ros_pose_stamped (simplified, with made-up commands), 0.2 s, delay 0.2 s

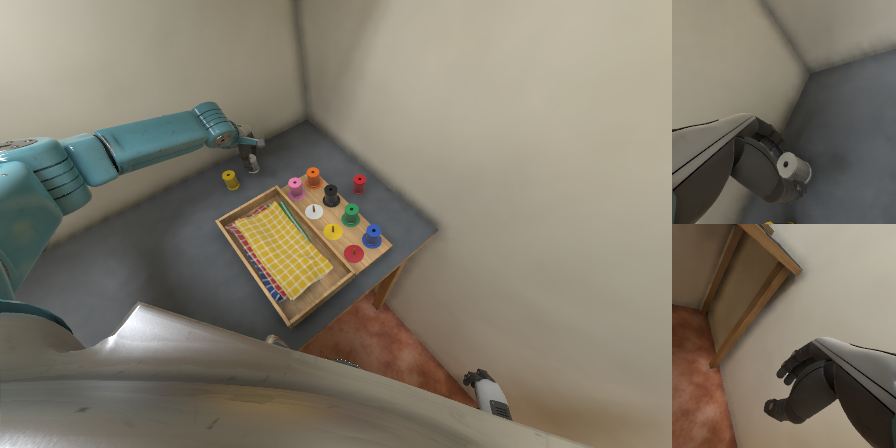R 201 -268 663, 10 0 -100, 100 0 10, 34, tips 15 22 125, 21 71 125, 4 71 126. L 598 405 822, 0 0 -100, -93 -37 0, 49, tips 15 -15 125, 21 -79 126, 4 -79 126. Base. Camera 128 19 1367, 51 15 -85, 27 -96 0
right_pose: {position: {x: 0.2006, y: -0.2682, z: 0.6626}, orientation: {x: 0.707, y: 0.705, z: 0.033, w: 0.036}}
right_gripper: {position: 0.0344}
right_thumb: {thumb_x: 0.0152, thumb_y: 0.0220, thumb_z: 0.1246}
right_index: {index_x: 0.0213, index_y: 0.0714, index_z: 0.1253}
right_middle: {middle_x: 0.0041, middle_y: 0.0714, middle_z: 0.1255}
left_pose: {position: {x: 0.5981, y: 0.4049, z: 0.8217}, orientation: {x: -0.827, y: 0.562, z: -0.002, w: 0.001}}
left_gripper: {position: 0.0490}
left_thumb: {thumb_x: 0.0152, thumb_y: -0.0150, thumb_z: 0.1247}
left_index: {index_x: 0.0212, index_y: -0.0791, index_z: 0.1255}
left_middle: {middle_x: 0.0044, middle_y: -0.0788, middle_z: 0.1258}
base: {forward: 0.0000, left: 0.0000, turn_left: 0.000}

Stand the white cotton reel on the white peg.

right_gripper: {position: 0.0343}
right_thumb: {thumb_x: 0.0156, thumb_y: 0.0220, thumb_z: 0.1246}
right_index: {index_x: 0.0212, index_y: 0.0715, index_z: 0.1253}
right_middle: {middle_x: 0.0041, middle_y: 0.0715, middle_z: 0.1255}
left_pose: {position: {x: 0.5981, y: 0.4049, z: 0.8218}, orientation: {x: -0.827, y: 0.562, z: -0.002, w: 0.001}}
left_gripper: {position: 0.0310}
left_thumb: {thumb_x: 0.0153, thumb_y: -0.0242, thumb_z: 0.1248}
left_index: {index_x: 0.0212, index_y: -0.0692, index_z: 0.1256}
left_middle: {middle_x: 0.0044, middle_y: -0.0680, middle_z: 0.1258}
base: {forward: -0.0001, left: 0.0001, turn_left: 0.000}
